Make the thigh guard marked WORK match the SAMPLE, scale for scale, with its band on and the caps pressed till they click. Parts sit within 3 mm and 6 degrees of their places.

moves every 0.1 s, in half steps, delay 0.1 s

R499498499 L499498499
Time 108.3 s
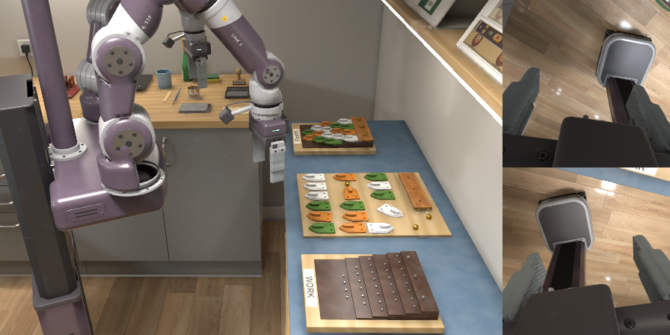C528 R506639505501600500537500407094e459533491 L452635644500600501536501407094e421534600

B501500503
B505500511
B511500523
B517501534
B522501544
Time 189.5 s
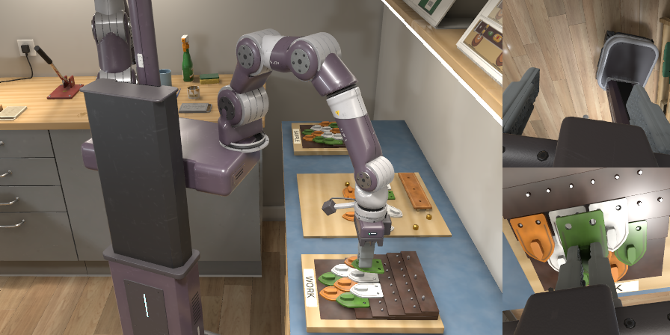C528 R560689480500600501497501400011e530578514 L388648680499600501592501461094e397547628

R491520413
R493538434
R494542462
R498534487
R499518499
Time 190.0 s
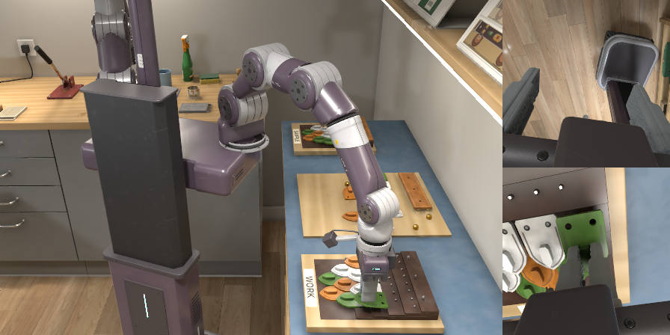C528 R558697462499600501497501400011e530590502 L388648679499600501592501462094e397547628

hold
hold
hold
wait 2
R500498503
R499498504
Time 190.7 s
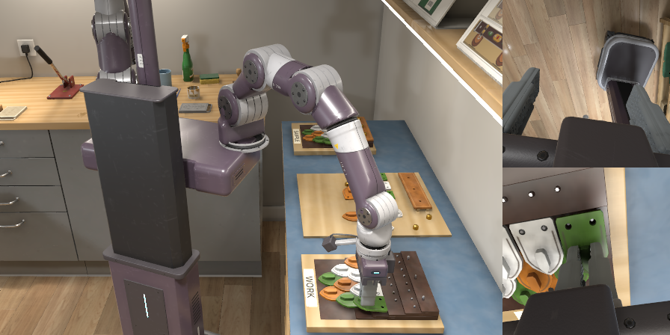C528 R558699462500600500497500400011e530591501 L388648680499600501592501461094e397547628

hold
hold
hold
R500502500
R500508500500502500500
R500510500
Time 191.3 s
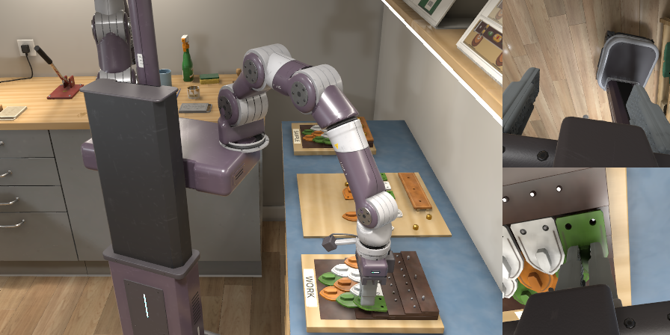C528 R558699463500600500497500400011e530592501 L388648680499600501592501461094e397547628

R499508501
R499508501
R499512501
hold
hold
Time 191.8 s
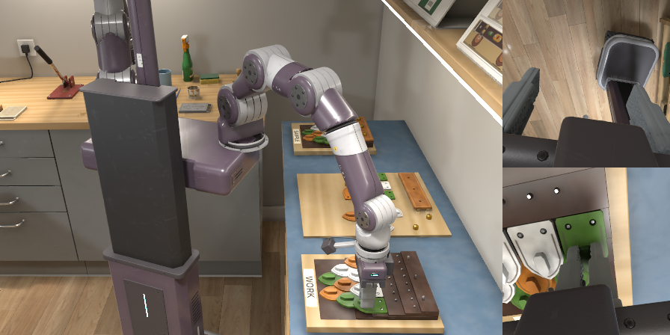C528 R558701462501600500497500400011e530593501 L387648680499600501592501461094e397547628

hold
hold
R499498501
R499492501
R500488500
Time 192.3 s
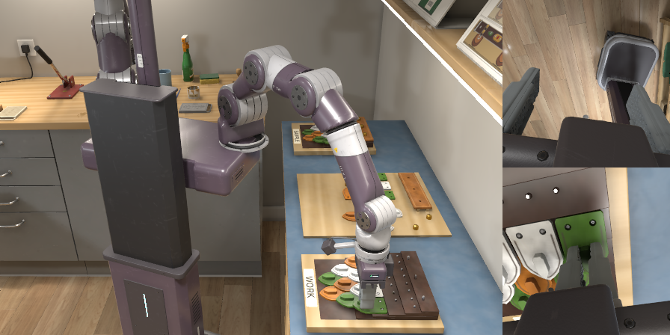C528 R558701462500600500496500400011e530593501 L388648680499600501592501461094e397547628

R500486500
R499490501
hold
hold
hold
R501504501
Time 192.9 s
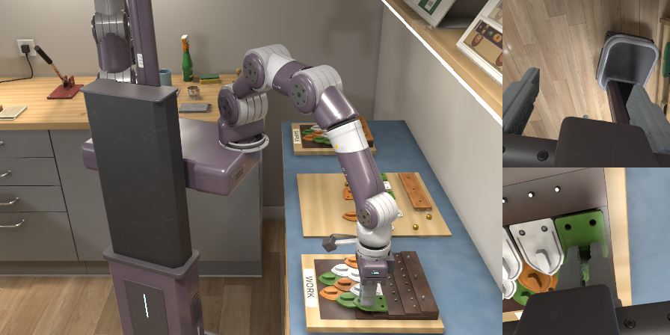C528 R558699462500600500496500400011e530592501 L388648680499600501592501461094e397547628

R501508501500498500500
R500508500
R500508500
R499508501
R500508503
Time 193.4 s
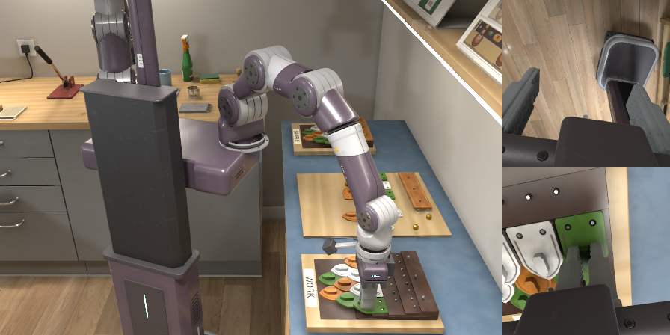C528 R558701462500600500497500400011e531593501 L388648680499600501592501461094e397547628

R500510503
hold
hold
R500504503
R500500503501500501519
hold
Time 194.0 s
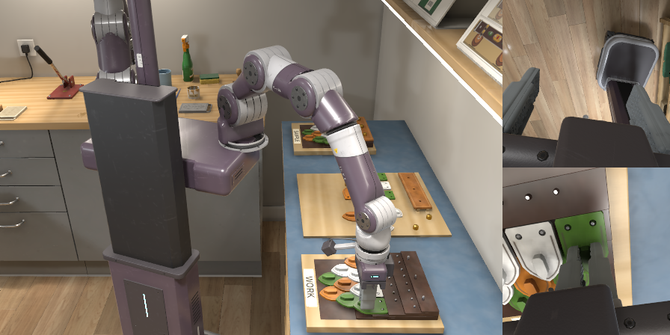C528 R558701462500600500497500400011e530594501 L388648680499600501592501461094e397547628

hold
R499498501
R499492501
R499470501
R502446507500494500500
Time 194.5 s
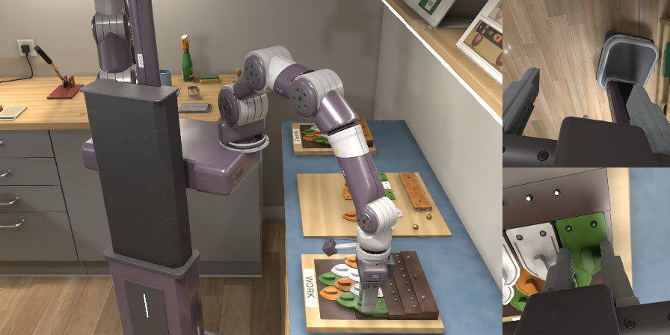C528 R558701462500600500497500400030e530593501 L388648680499600501592501462094e397547628

R513442536500480500500
R525452567500466500532
R534472589500452500500
R537490598500444500500
R537498601501438501500
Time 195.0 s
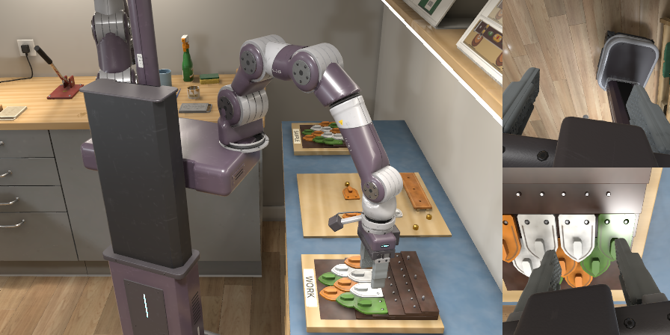C528 R563690474500600499521499402062e532581510 L388648680499600501592501462094e397547628

R537498601503434500500
R536500596503430500500
R534500595503430500500
R534500592501430499500
R534498589501430499500
